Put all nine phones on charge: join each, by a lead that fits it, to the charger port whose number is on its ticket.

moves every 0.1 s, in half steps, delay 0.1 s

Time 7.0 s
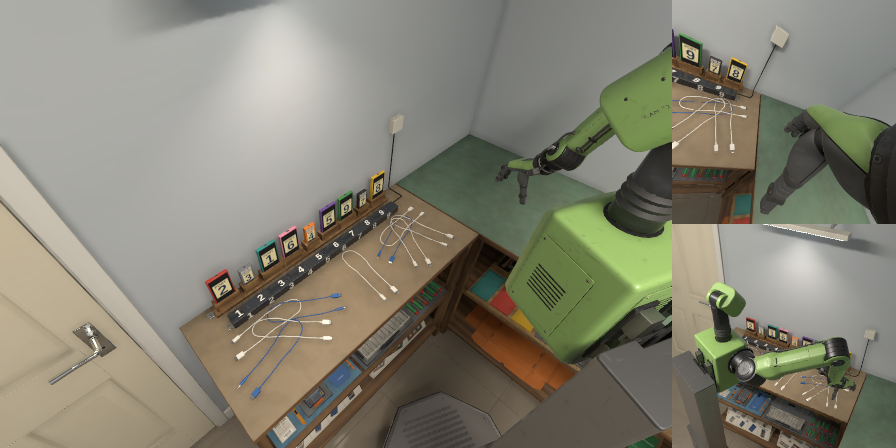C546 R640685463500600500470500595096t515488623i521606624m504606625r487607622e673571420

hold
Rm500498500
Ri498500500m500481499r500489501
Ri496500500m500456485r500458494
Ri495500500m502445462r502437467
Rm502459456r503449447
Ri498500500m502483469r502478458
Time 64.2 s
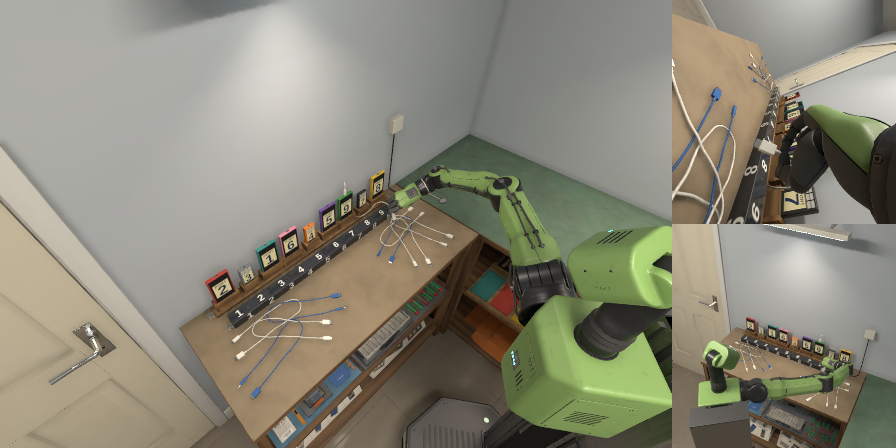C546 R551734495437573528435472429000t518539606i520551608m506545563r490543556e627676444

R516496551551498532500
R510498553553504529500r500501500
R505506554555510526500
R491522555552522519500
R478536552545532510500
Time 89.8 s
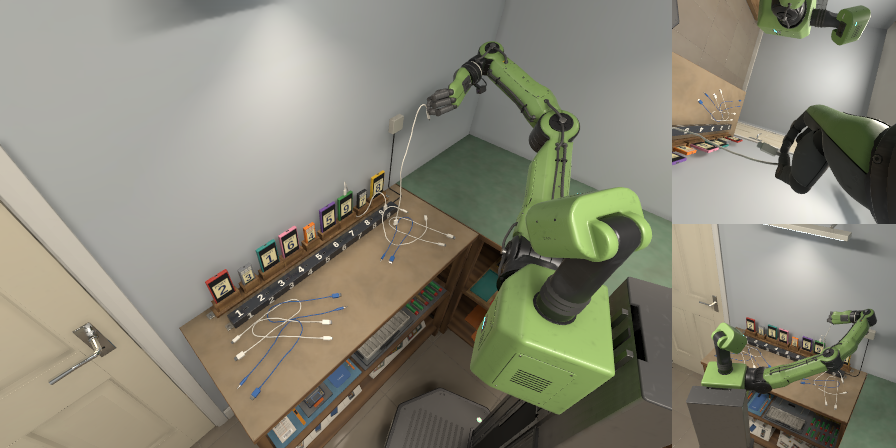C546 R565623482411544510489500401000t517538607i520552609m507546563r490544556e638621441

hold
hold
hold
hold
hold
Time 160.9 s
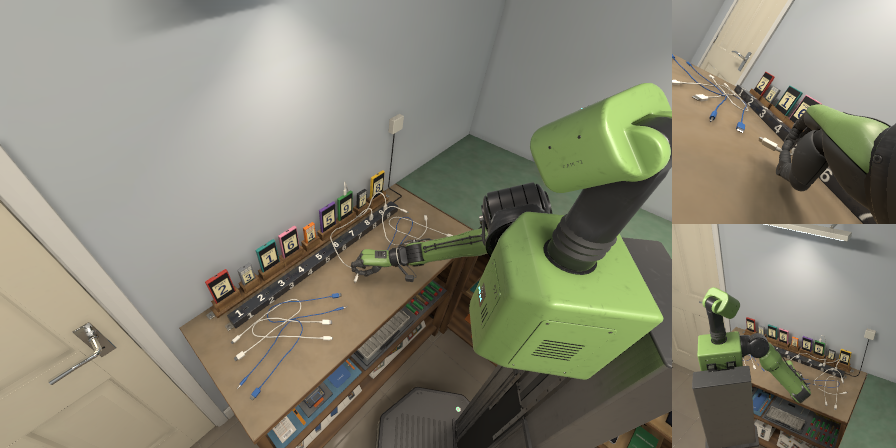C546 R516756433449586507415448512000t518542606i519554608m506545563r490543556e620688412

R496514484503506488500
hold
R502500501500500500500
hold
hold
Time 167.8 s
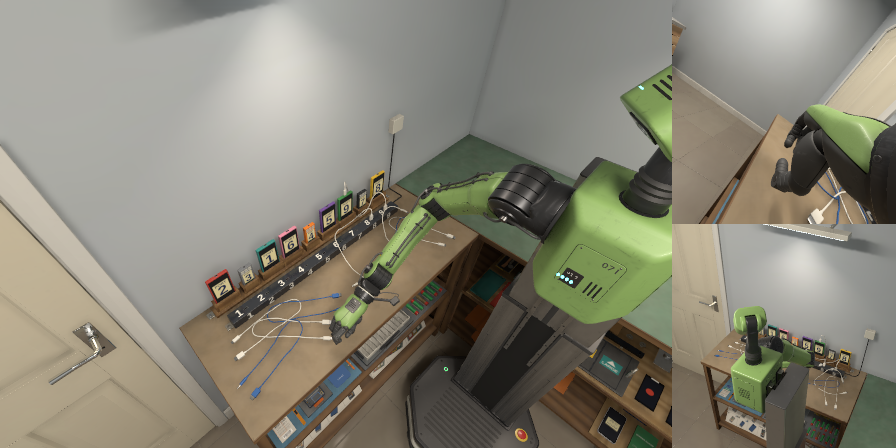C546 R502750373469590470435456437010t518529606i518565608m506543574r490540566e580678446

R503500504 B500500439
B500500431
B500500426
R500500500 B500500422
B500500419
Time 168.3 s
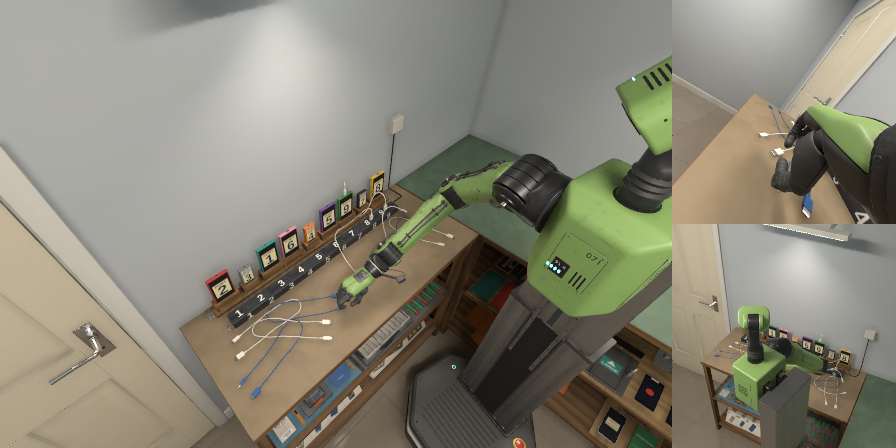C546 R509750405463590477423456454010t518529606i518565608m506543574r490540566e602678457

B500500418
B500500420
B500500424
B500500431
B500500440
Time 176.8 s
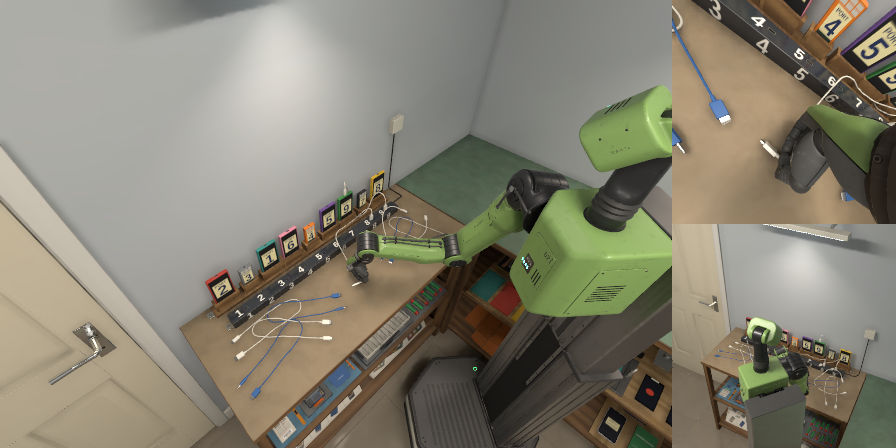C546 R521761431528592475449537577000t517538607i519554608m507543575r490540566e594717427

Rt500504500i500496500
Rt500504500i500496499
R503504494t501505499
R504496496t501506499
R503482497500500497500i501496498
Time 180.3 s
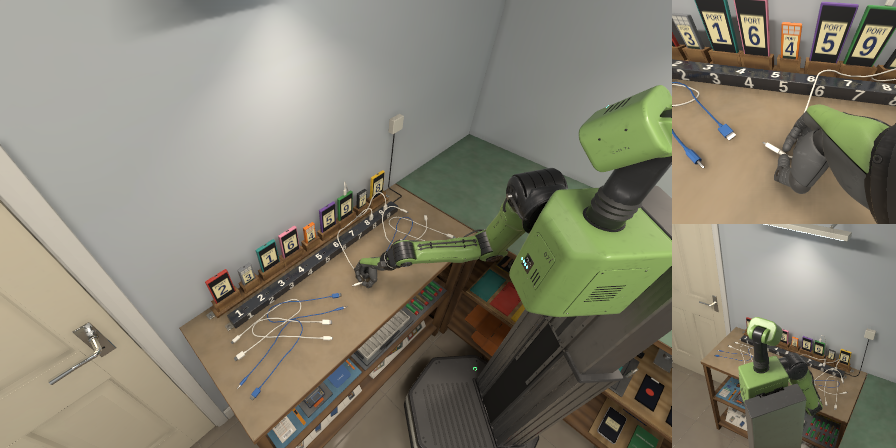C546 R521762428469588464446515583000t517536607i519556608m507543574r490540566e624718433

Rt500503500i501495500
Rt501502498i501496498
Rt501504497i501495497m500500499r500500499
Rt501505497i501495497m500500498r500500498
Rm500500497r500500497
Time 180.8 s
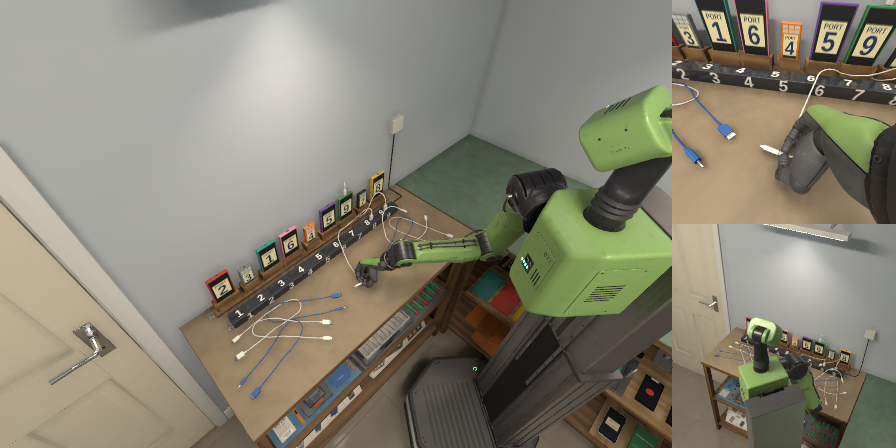C546 R521762428469588464446515583000t517537607i519553608m507543574r490540566e624718433

hold
R500494500m500500498r500500498
R500488500t501506497i501495497m500500498r500501498
R500474500501502501500i501494497m500500497r500501498
R501466499t501507496m500500497r500501498
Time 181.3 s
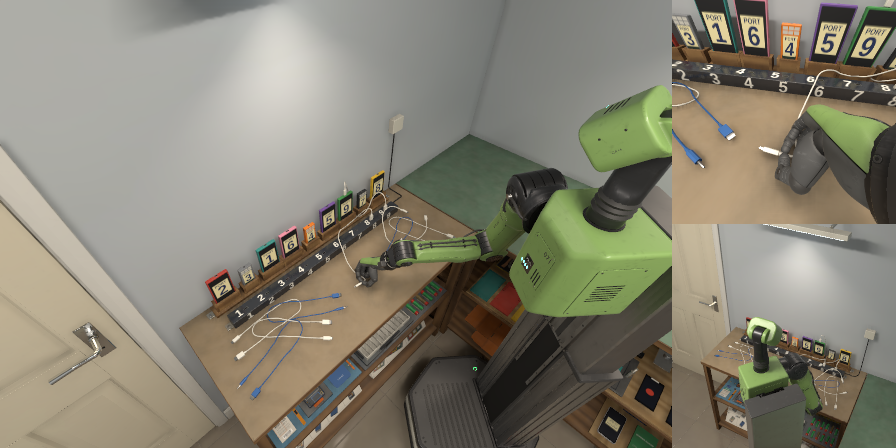C546 R521761428469588464446515583000t517537607i520552608m507544570r490541562e624718434

R500462497t501508496i501493496m500500497r500501497
R499466499501502499500
R499478499t501509495i500492495m500501498r500500498
R500490500500500500500
Rt501505498i498496498
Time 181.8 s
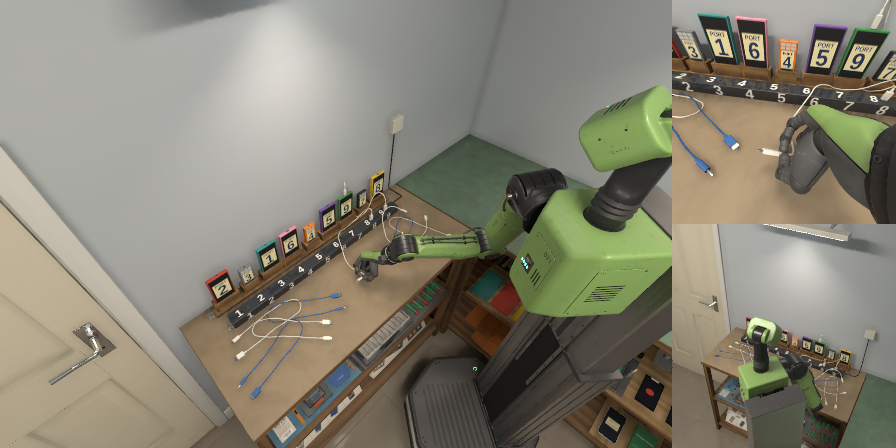C546 R521753428468588466447514584000t517538606i522551608m507544566r490542559e623718435

R500500500t501504498m500500501r500500501
hold
Rm500499502r500499502
hold
Rt502506497i500495497
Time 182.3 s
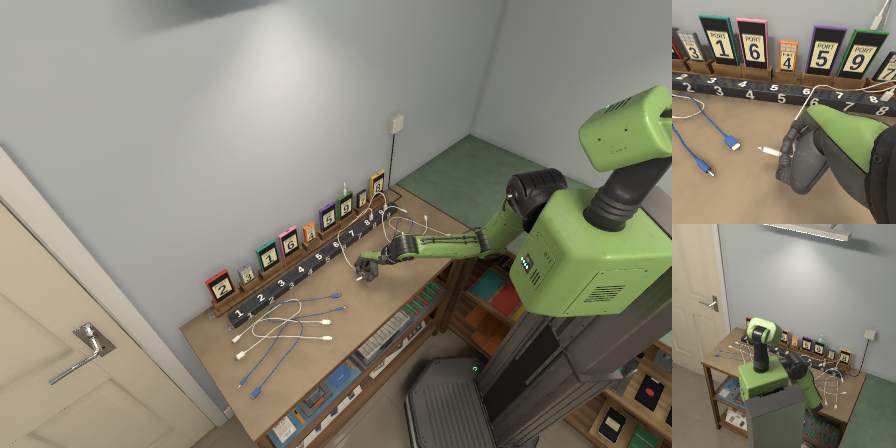C546 R521753428468588466447513584000t516537607i520551608m507544567r490542559e623718435

R500498500501498501500
R499492504504492510500t502507496i501494496m500501499r500501499
R499482510509482520500
R502470513516470529500t502509495i501493495m500501498r500501498
R504462510521460536500
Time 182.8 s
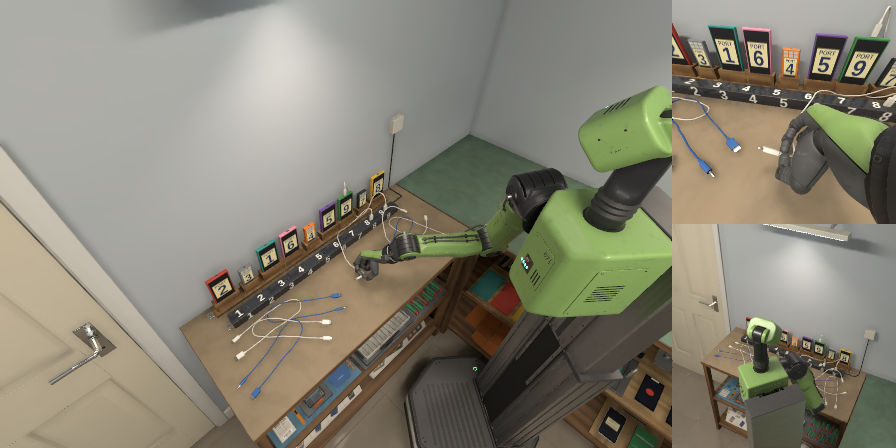C546 R520750429463587467439505579000t517538607i522551608m507544567r490542559e628715440

R504456507521456539500i498493496
R504456504522454538500t502509495
R503454503522452535500t502510495i496493496
R503456503523450533500t502511494i496493495m500500499
R503456503522450532500i497492495
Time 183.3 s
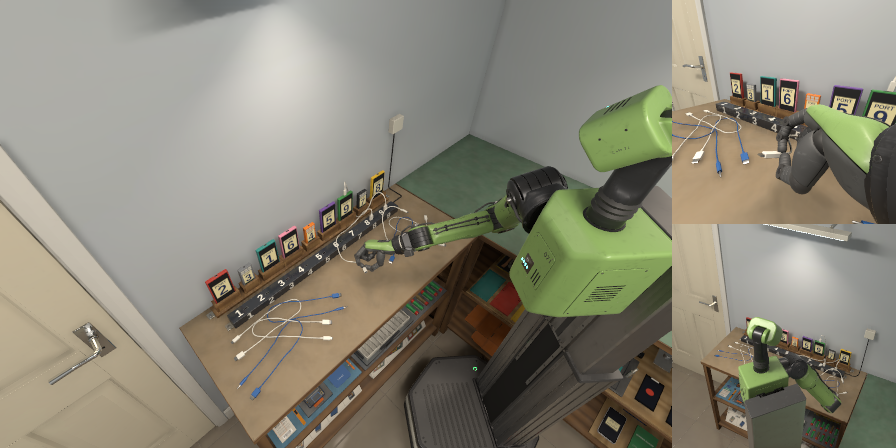C546 R521739431450579465417468547000t516539606i523551608m507545565r490542558e637702459

R503456503522450532500t503508496i499493496
R503454503523448531500t503505497i499495497m500500501
R504452501523448531500t502504498m500499502r500500501
R504452504521448531500i496497498m500499503r500499502
R506450506519450532500t502505497i499495497
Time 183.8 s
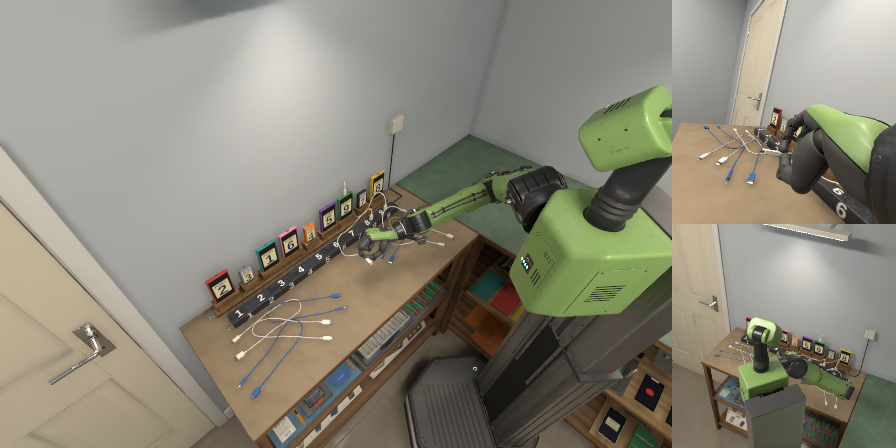C546 R522728431447574458418443503000t516538607i521551608m507544565r490542558e634688473

R509450508518450534500t503506497
R514458505516456535500t502507497i501493496
R514500494508484532500t502508496
R512548479498516528500i502492495
R508580466493538519500t502509495
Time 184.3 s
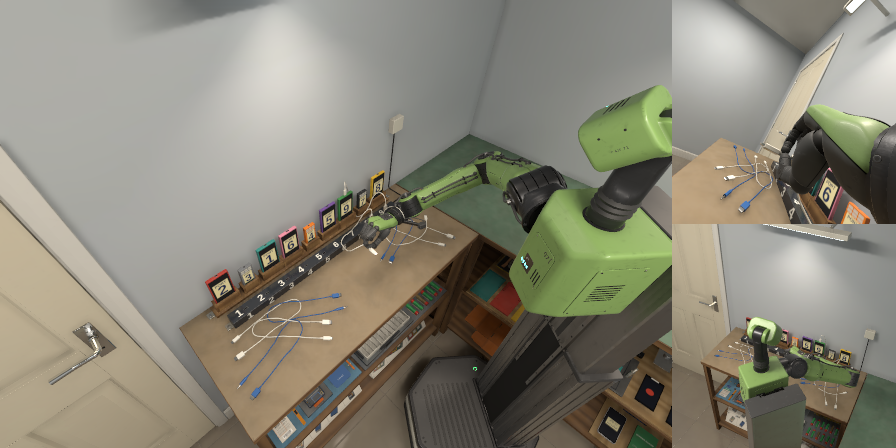C546 R524719432443565449443424468000t516538607i519552608m507544567r490541560e629679479

R501588462494546506500i502491494
R496592460498544496500t502510495m500501499r500501499
R495594462503540491500t502511494i502490493m500501498r500501498
R493592463508534486500
R495586462511528483500t502512493i502489492
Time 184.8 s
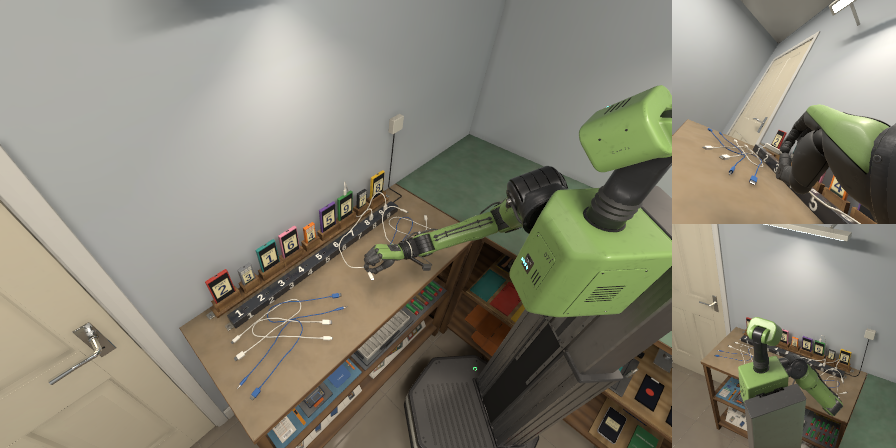C546 R523744423425561475439421492000t517538607i520552608m507545566r490542559e641711443

R498568468511520483500i502488492
R498548476508512486500t502513492m500500501r500500501
R500524489505506491500t503514492i503487491
Rm499500500
Rt502511494i502489493m500500498r500500498
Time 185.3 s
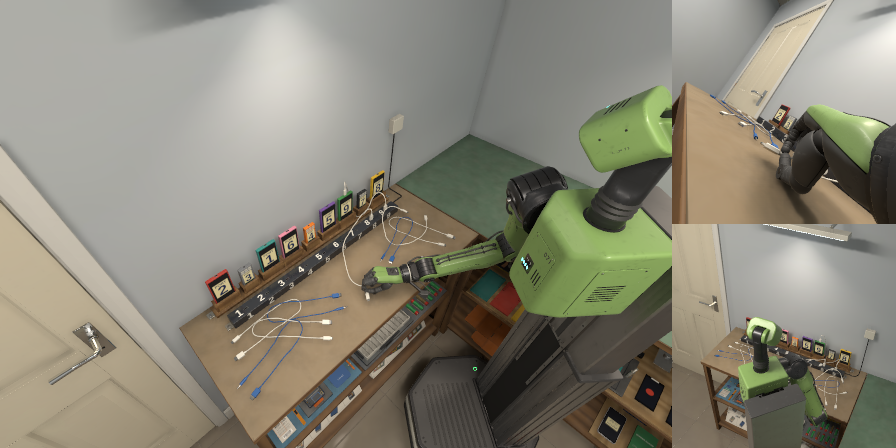C546 R522757417429570489430429495000t516538607i519552608m507545566r490542559e641716431

Rr500501498
Rm500500498r500501498
hold
Rt502509494i501491493
Rt501502499i500499497m500499504r500498503
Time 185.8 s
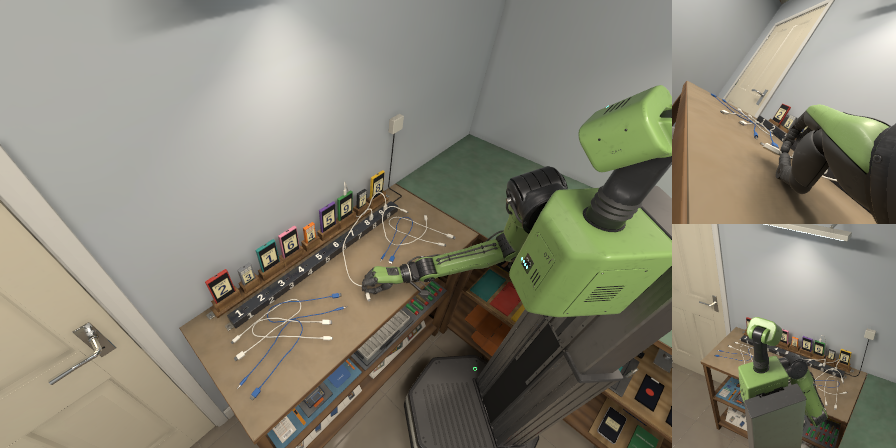C546 R523757417430571489430429495000t517538607i520552609m506545564r490543557e641716431

R503496500t501494499i499509499m500499509r500499505
R508490500500498500500t501490501i499513500m500499509r500497507
R512480508500496500500t500489502i497513501m500500506r500499507
R516472521500492497500t500491502i498506500
R513466532498490496500t500497500r500500502
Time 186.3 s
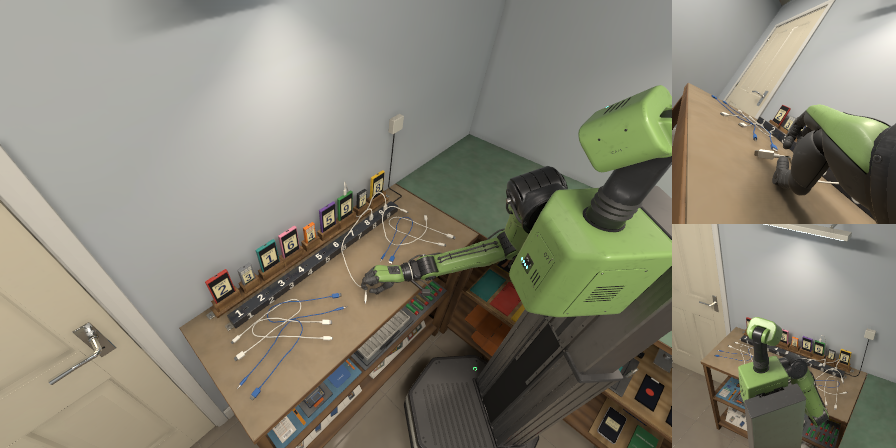C546 R525754418430571488429429493011t517529608i518565608m506543573r490540565e644713436

R509468539498490496500t500501499m500500501
R504476534498492496500
R500486517t500502499
hold
R500500497501500501500
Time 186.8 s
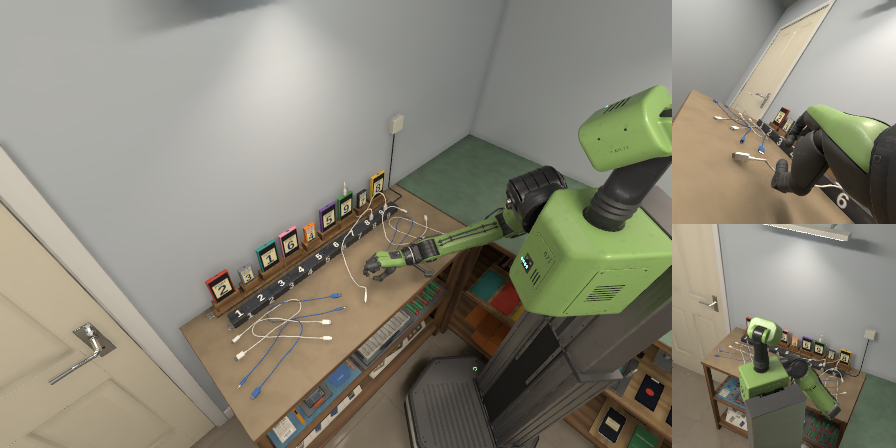C546 R526749426434573483428432490011t517528607i517565608m506543574r490540566e644707448

R500500500
hold
hold
hold
hold
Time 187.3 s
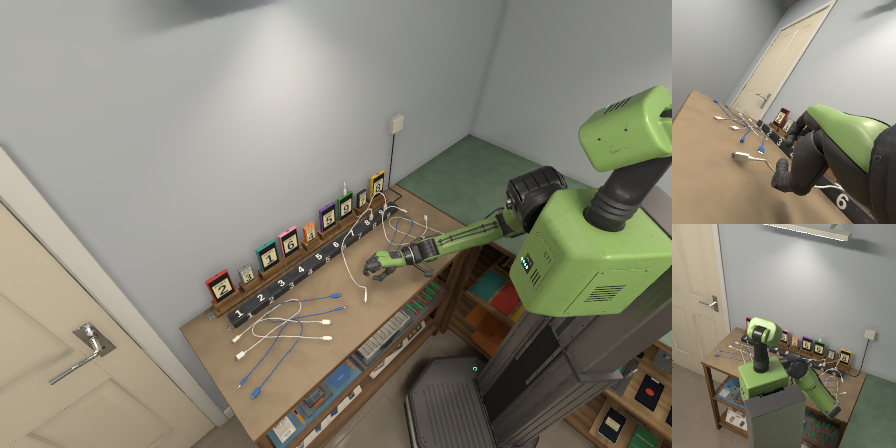C546 R526748426434573483428432489010t518529607i517565608m506543574r490540566e644707448

R500494500
R500482500e500482500
R500466500e500464497
R501452499e500452500
R501450499e502450504
R501454499e500454500
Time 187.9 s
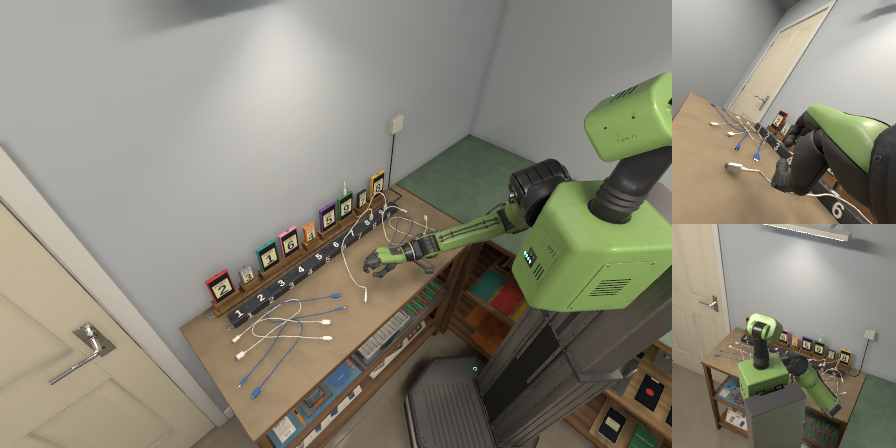C546 R526742425433573483428431489010t518529607i517565608m506543574r490540566e643701448

R500468500e501466499
hold
R500498500
hold
hold
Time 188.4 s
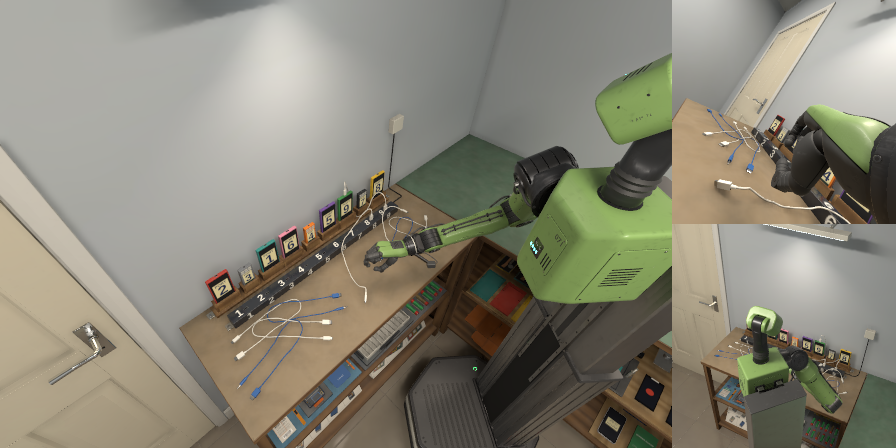C546 R526736425433573483428432489010t518529607i517565608m506543574r490540566e644694448

hold
B500500507
B500500522
B500500537
B500500540
B500500529
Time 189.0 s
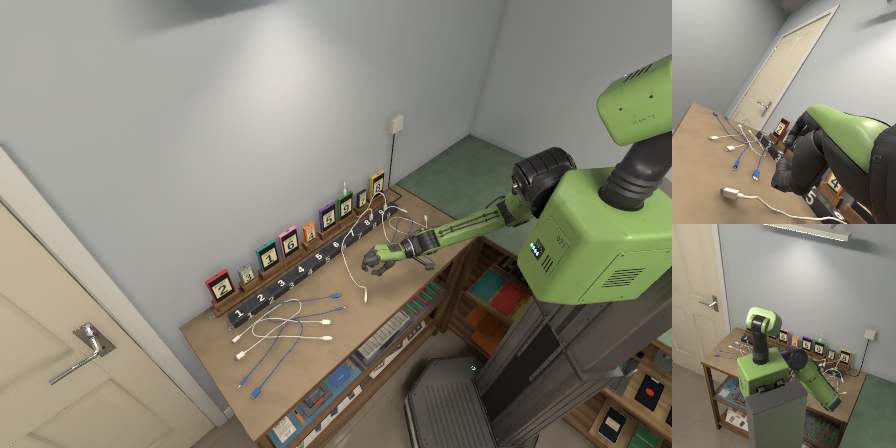C546 R524735420434573480429431485010t518529607i517565608m506543574r490540566e639694448

hold
hold
hold
R500502503505504493500 B500500500
R497504503510506487500t500505498i501495498m500500499r500500499
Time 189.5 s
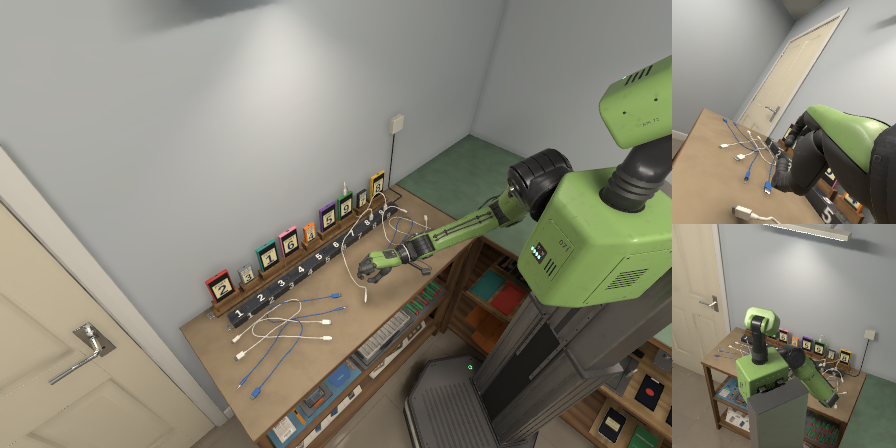C546 R521735413436573476430431482010t518529607i517565608m506543574r490540566e635694448

R498506504513510478500t500503500i500497500m500501500r499500500
R499506508516514473500t501504498i501495498m500500499r500500499
R502506512517518470500t501510496i502491496m500500497r500500497
R502506512517518470500t500499500i500499500m499500500r501500500
R502504512514520470500t500503499i500496499m500500499r500500499
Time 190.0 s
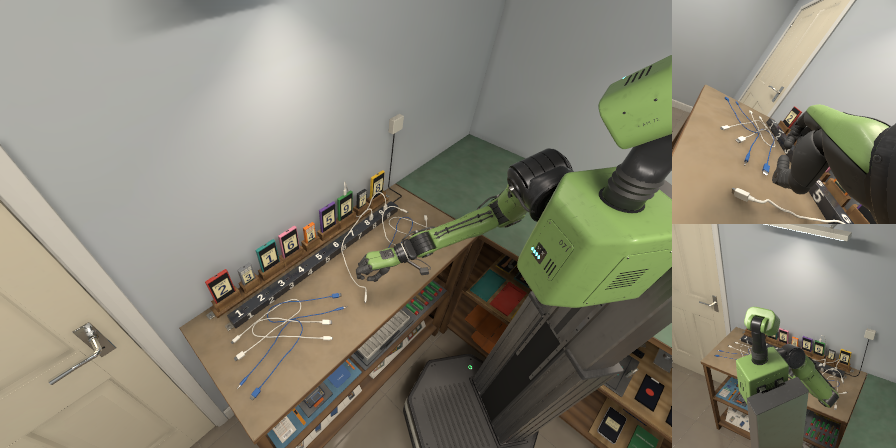C546 R521738416449586491416448482001t518535604i519559605m506543573r490540565e634695448

R503504513514520470500t499495503i498505503m500500502r500500502
R504504515513522468500i499504502
R504506515511522467500
R503506513508524467500
R502506514507524465500t500499500
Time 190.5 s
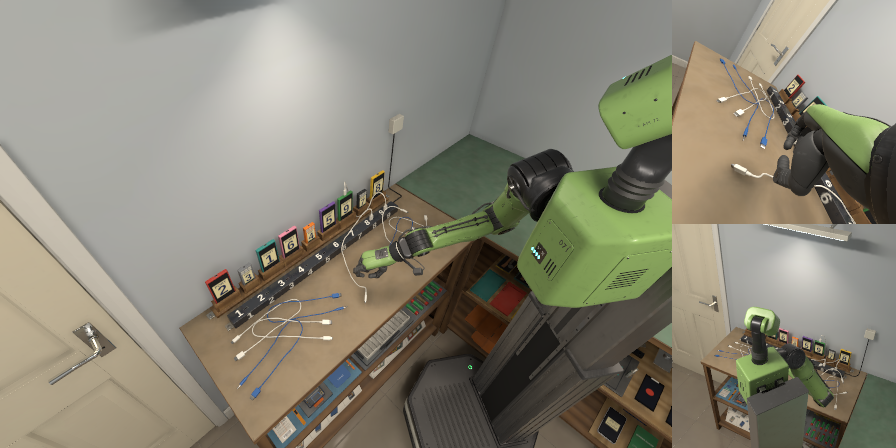C546 R523739420474596509403475495004t518533606i518561607m506543574r490540566e628699443

R500506516507526462500
R501508517508526459500
R503508516506526458500
R503510516505526454500
R503518516504528449500
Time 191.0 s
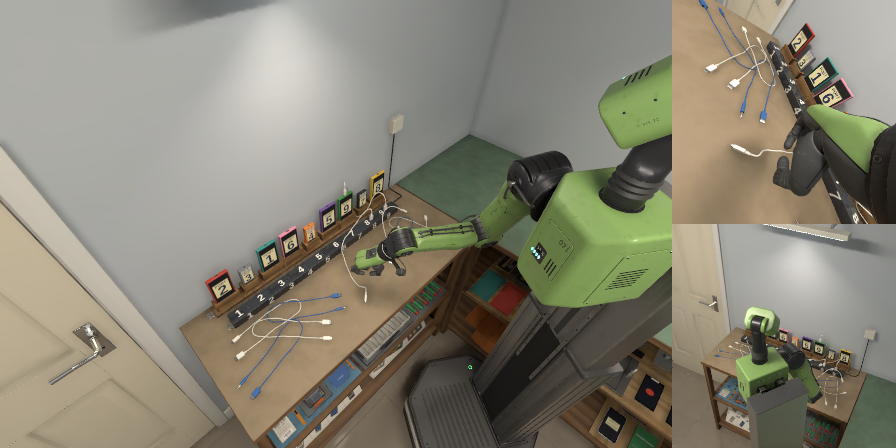C546 R525741424510598516402507516006t517532606i518562608m506543574r490540566e614704435

R503526513501526449500
R502534506499520459500
R502536499496512474500
R502524496498506488500
R502508499
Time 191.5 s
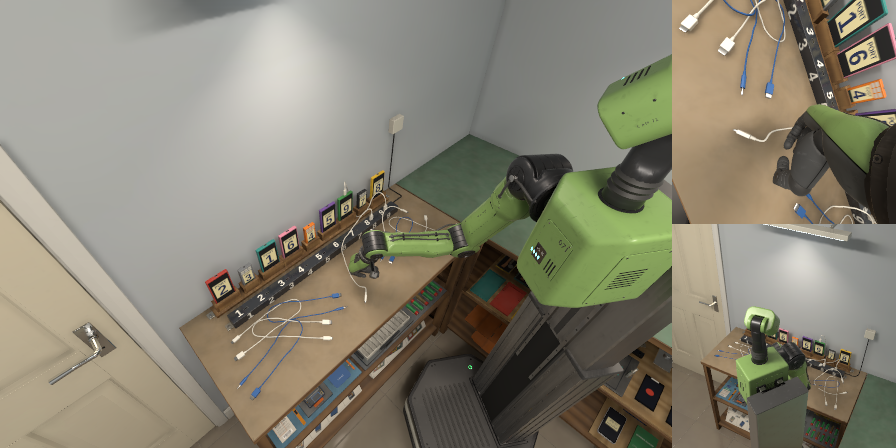C546 R527748426548587511416542534006t517532606i518562608m506543574r490540566e596705427

R501502502500500500500
hold
R500500500
hold
hold
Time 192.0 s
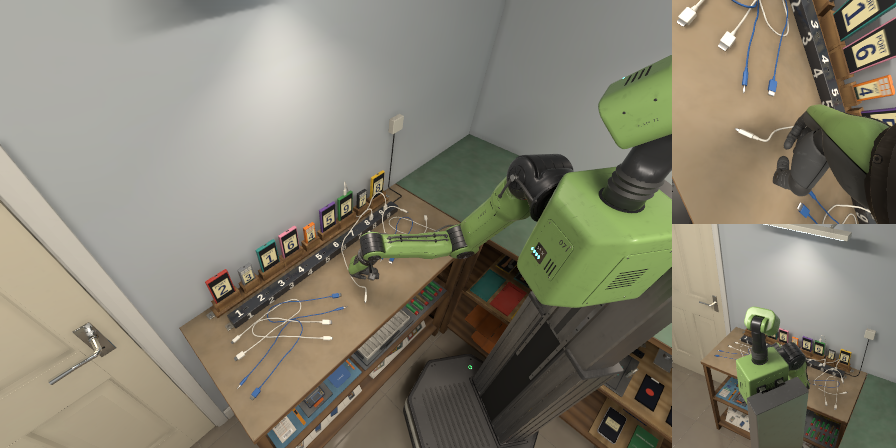C546 R527749425549586510417543534006t517532606i518562608m506543574r490540566e596705426

R500500500
hold
hold
hold
R499500498
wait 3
R477508473492502494500
R457516450488504489500
R466522453488504492500
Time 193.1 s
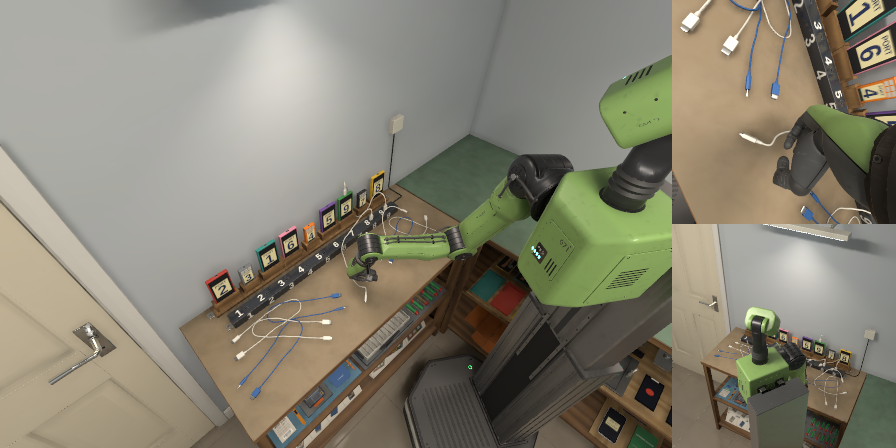C546 R523751420553585505419548533006t517532606i518562608m506543574r490540566e589704421

R495526475
R514526491
R517520499498500501500
R513518500
R506514498
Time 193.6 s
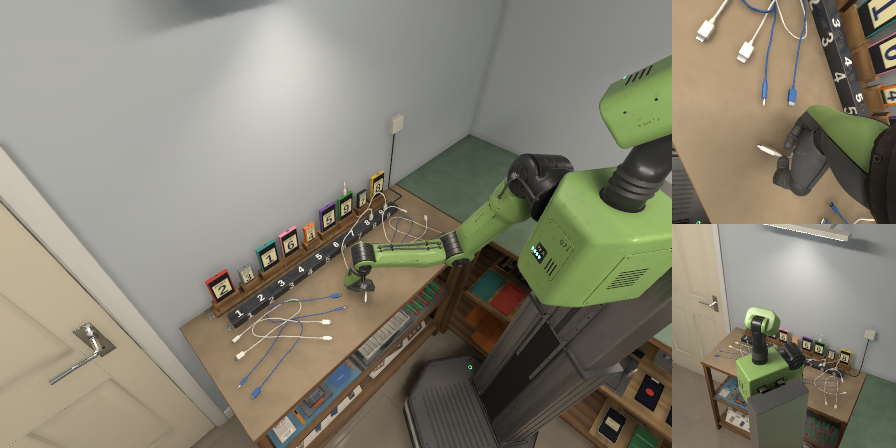C546 R524756417554584503420550533006t517532606i518562608m506543574r490540566e590705419

R503510497
hold
R503502500
Rt500504500i500496500
Rt500505500
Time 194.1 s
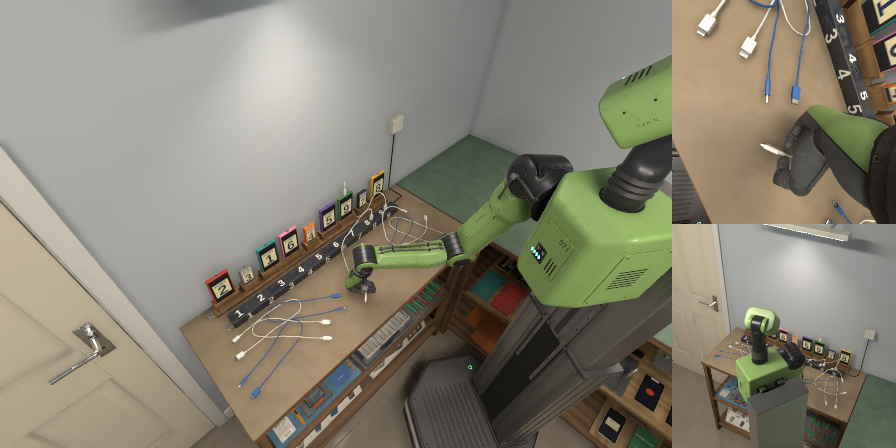C546 R525758417554584502420550533005t517532606i518562608m506543574r490540566e591705419

Ri501495500
Ri501495500
Ri501495500
Rt500501500i500495500
Rt500502500i500496500
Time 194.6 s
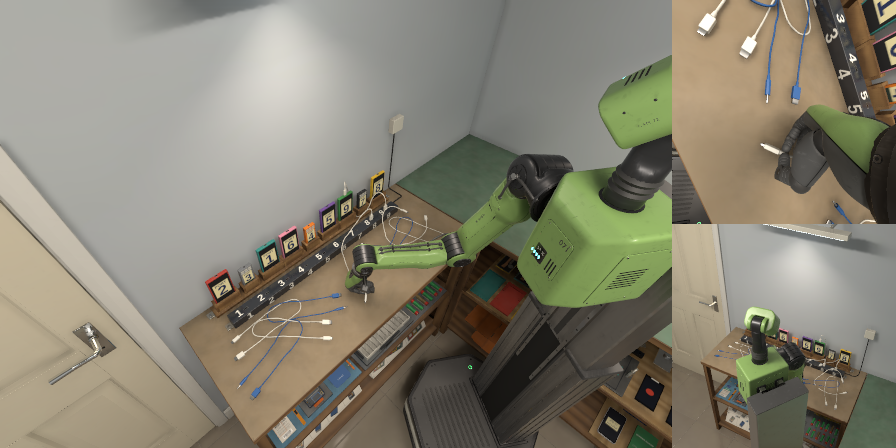C546 R525758417554584502420550533000t517537606i519554608m506543574r490540566e591705419

Rt500503500
Rt501503498i501497498
Rt501511493i502489492m500500498r500500498
Rt503518488i504483487m500500497r500500497
Rt503520486i504481485m500500497
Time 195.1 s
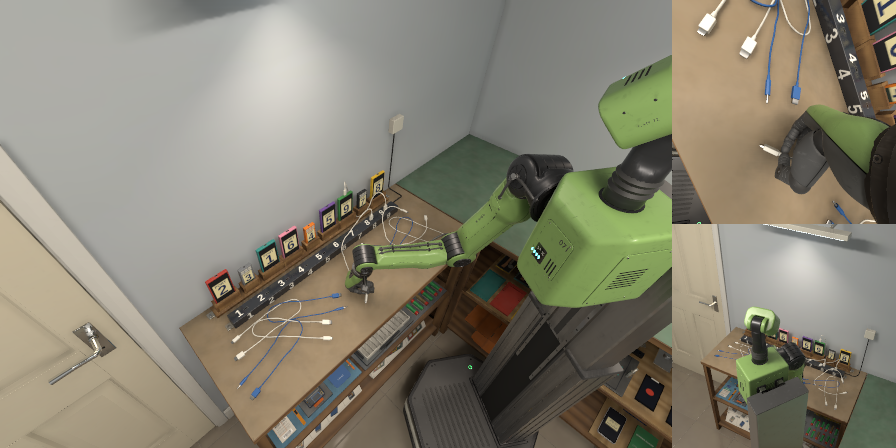C546 R525758417554584502420550533000t518538607i520553608m506543573r490540565e591705419

Rt503521485i504480484m500500497r500500497
Rm500500497r500500497
R500498500m500500497
R500494500m500500497r500500497
R500488500
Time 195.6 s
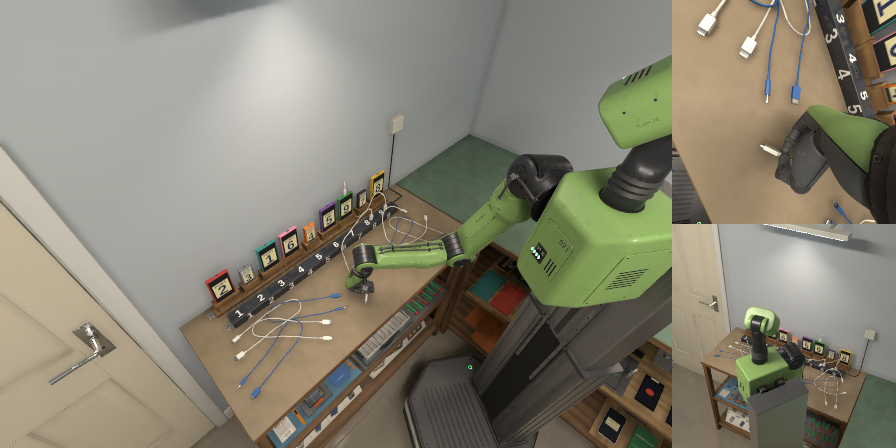C546 R525758417554584503420550533000t517538607i519553609m506543567r490540560e591705419

R500480500m500500497r500501497
R500472500
R500470500502500499500
R500472500m500501498r500501499
R500482500
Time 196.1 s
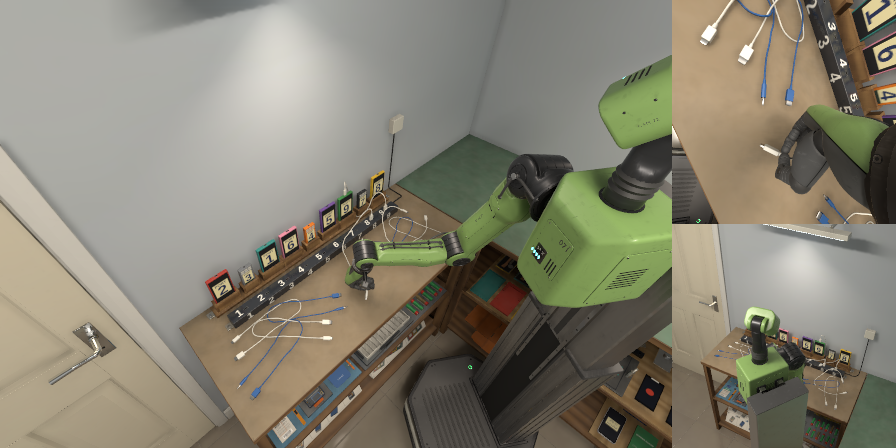C546 R525752417554584503420550533000t517538607i519553609m507544565r490541557e591705420

hold
R500498500m500501499r500501499
hold
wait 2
B500500496
B500500482
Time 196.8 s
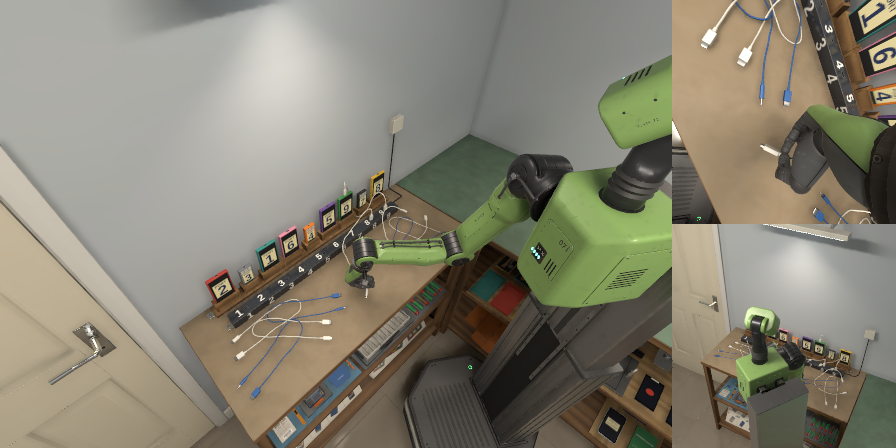C546 R525750417554584503420550533000t517538607i519553609m507545562r490543556e590705420

B500500462
R501500502 B500500446
B500500441
R501500501 B500500446
B500500459
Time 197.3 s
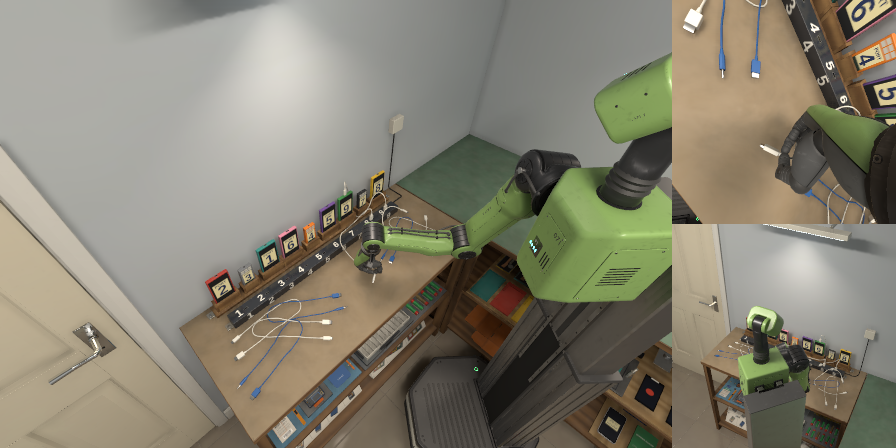C546 R535750436554584494427550546000t517538607i519553609m507545562r490543556e600705427

B500500479
hold
R498500499
R498500499
hold
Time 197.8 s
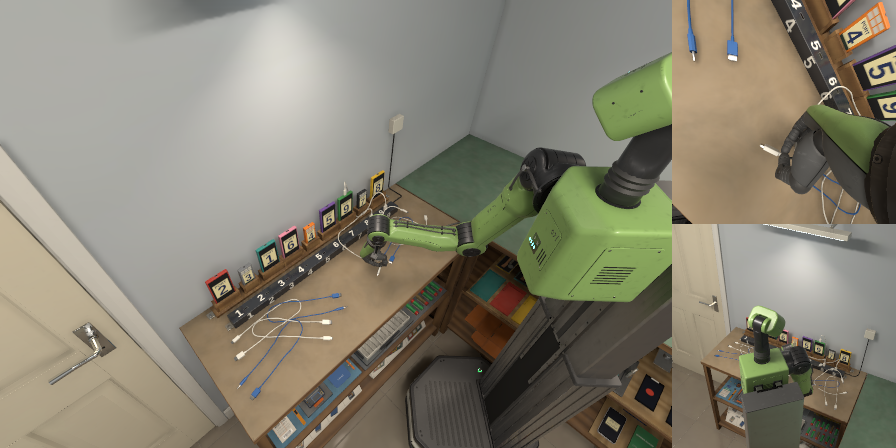C546 R538751439554584492429550549000t517538607i519553609m507545562r490543556e603705429

hold
R497502513506496512500
R495502529510490526500
R494496544518482539500
R494488551522476547500
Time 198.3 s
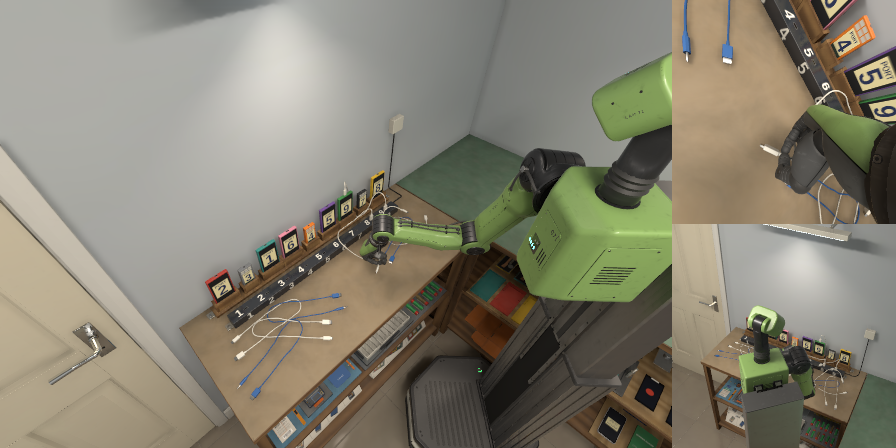C546 R537751443544590499421539548000t517538607i519553609m507545562r490543556e607705430

R494478551522470550500
R496470545523468548500
R496464538523464546500
R499462534524460541500
R500460530522458537500
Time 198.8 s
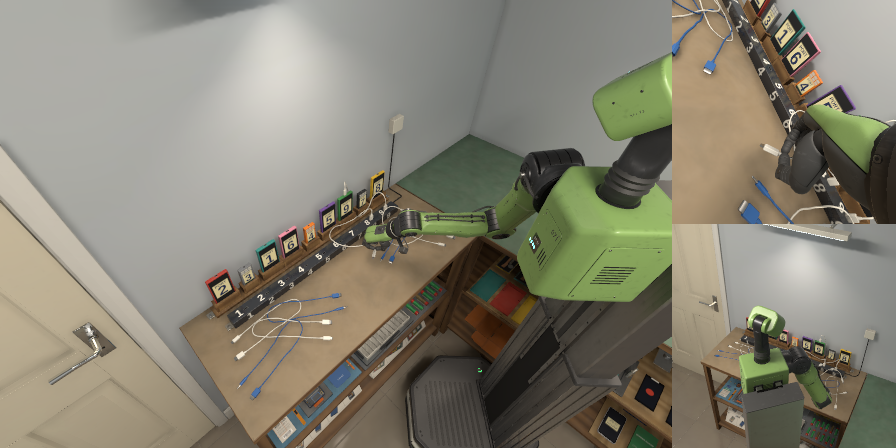C546 R533743457496596526403490522000t517538607i519552608m507545562r490543556e633700446

R502460527523456533500
R502462524521454529500
R500464523520452526500
R500466520518452522500
R500468520518450519500
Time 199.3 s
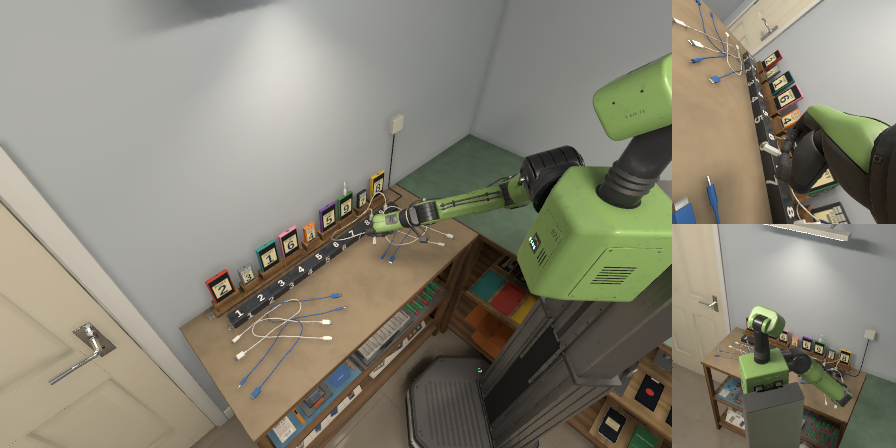C546 R533734463464587534407468482000t517538607i519552608m507545562r490543556e643688461

R498470522517450518500
R499472524515452517500
R499470527513454513500
R501468528513454513500
R503466532510456513500
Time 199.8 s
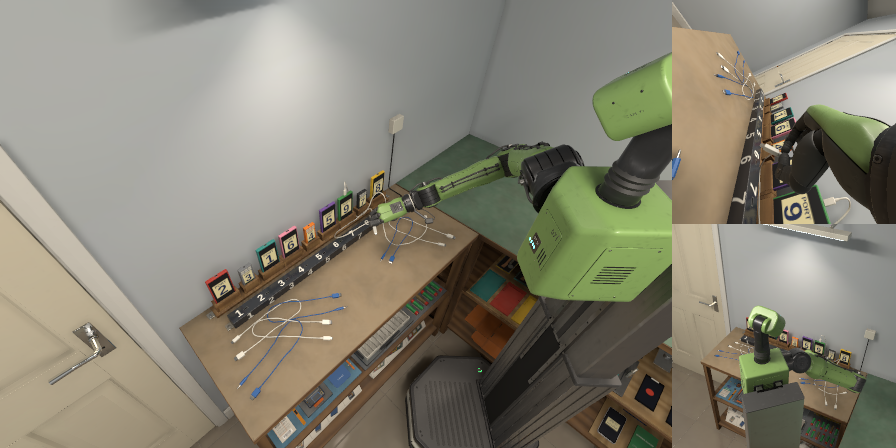C546 R532726469439576524429461442000t517538607i519552608m507545562r490543556e643668478

R503464535509456512500
R507458541509458512500
R508452542509460512500
R512448547509462512500
R515444549506464512500
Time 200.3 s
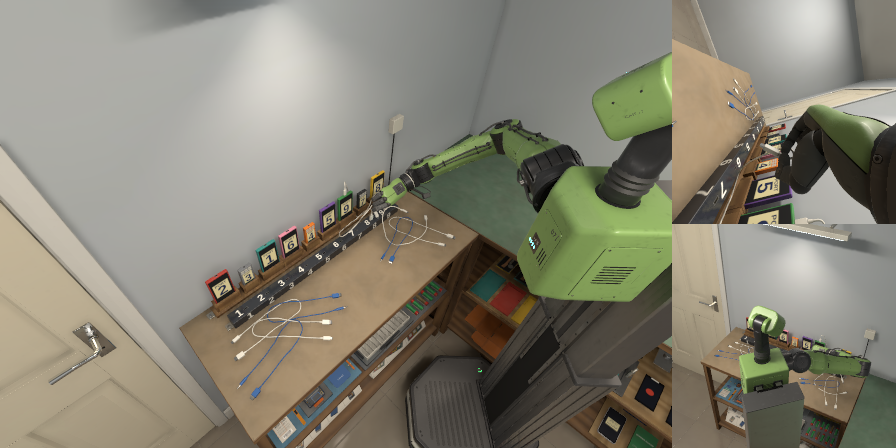C546 R533714479425566503463462415000t518538607i519552608m507545562r490543556e634649488

R515436555506466515500
R517432556506470515500
R518442549506476512500
R514458534504484511500
R508476516502492507500
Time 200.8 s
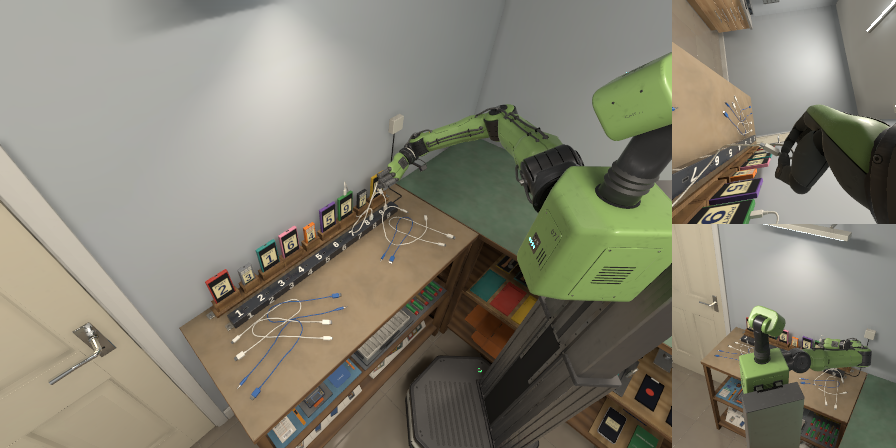C546 R537700491420559488487463408000t518538607i519552608m507545562r490543556e629642490

hold
R500498500
hold
hold
hold
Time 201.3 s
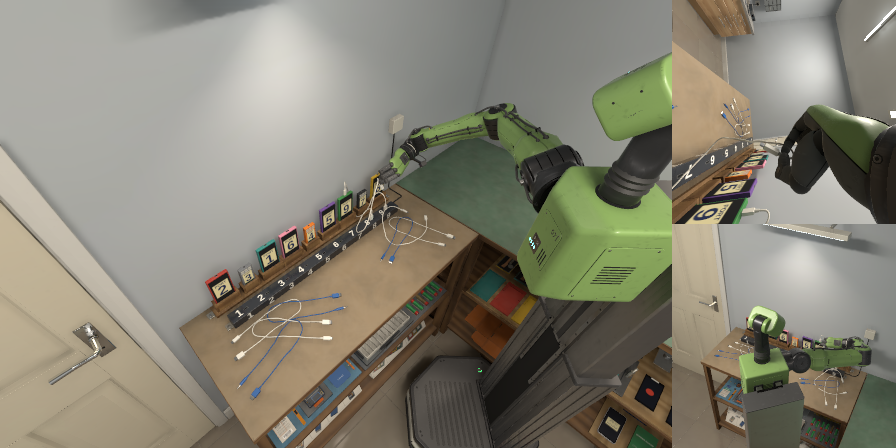C546 R537698492419557486490464407000t518538607i519552608m507545562r490543556e628641491

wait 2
R498502499
R500512500e500512500
R500524500e500524500
R500538500e500538500
R497548500e500544500
R500558500e503552500
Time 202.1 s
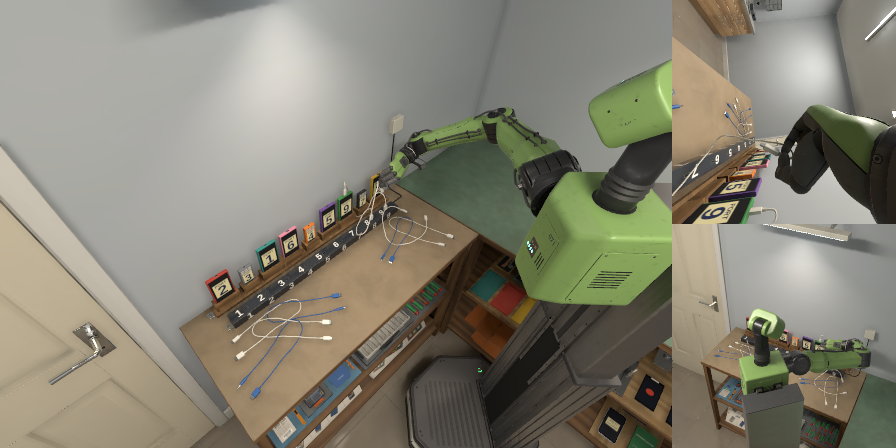C546 R537704492419557487490464407000t518538607i519552608m507545562r490543556e629648491

R500556500e503550500
R498552499e501548498
R497548500e500546500
R497550500e500546500
R499548502e500546500
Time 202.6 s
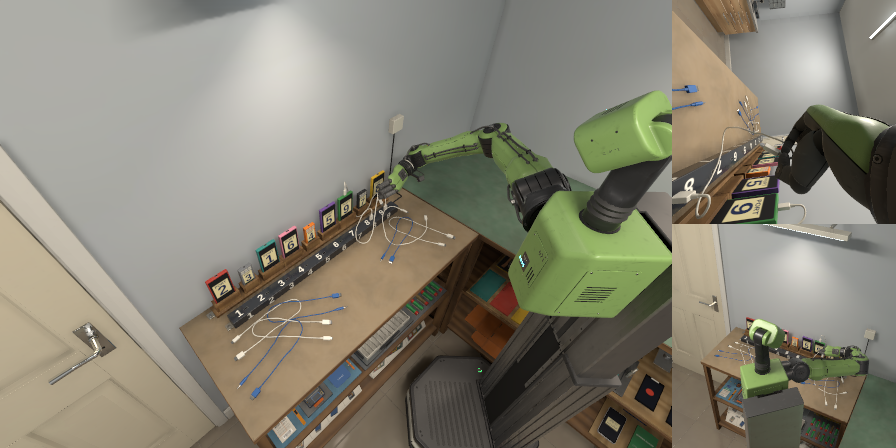C546 R537717492419557488489464407000t518538607i519552608m507545562r490543556e629661490

R499548502e500546500
R499548502e500546500
R497550500e500548500
R497550500e500546500
R497550500e500546500
